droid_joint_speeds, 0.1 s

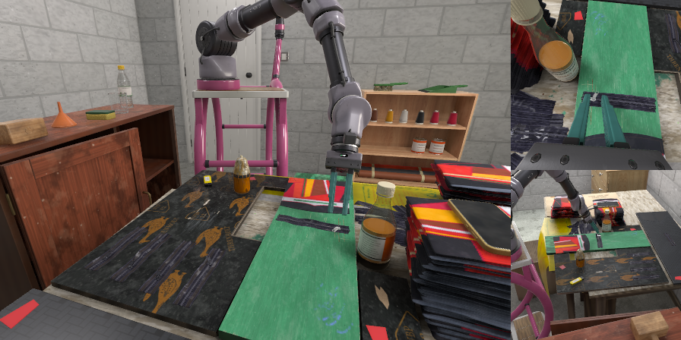R joints -44 71 -13 81 134 -22 115, 857 243 68, 49 -17 -86, -34 -94 0, 20. Camera 1418 33 381, -94 2 -35, 2 100 0

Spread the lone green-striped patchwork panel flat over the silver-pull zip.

[-0.45, -0.18, -0.47, 0.68, -0.32, 0.63, 0.29, 0.62]
